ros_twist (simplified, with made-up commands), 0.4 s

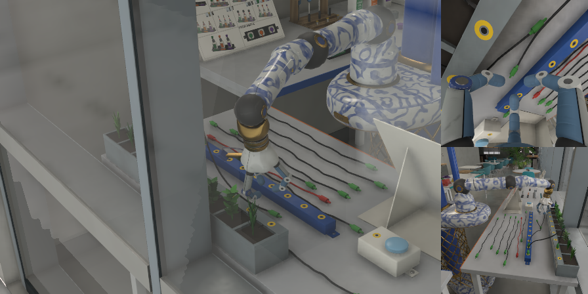R 634 187 84, -21 -7 -98, -96 -17 22, 35, tips 0 -26 133, 22 13 132, -22 13 133. Base. Camera 1569 1372 1013, -50 -73 -47, -81 58 -5

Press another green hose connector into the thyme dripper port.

twist: {linear: {x: -0.058, y: -0.032, z: -0.017}, angular: {x: 0.00, y: -0.05, z: -0.05}}
gripper: {position: 0.030}
thumb: {thumb_x: 0.000, thumb_y: 0.009, thumb_z: -0.002}
index: {index_x: -0.007, index_y: -0.005, index_z: -0.005}
middle: {middle_x: 0.011, middle_y: -0.005, middle_z: -0.005}
cmd_vel: {linear: {x: 0.000, y: 0.000}, angular: {z: 0.000}}
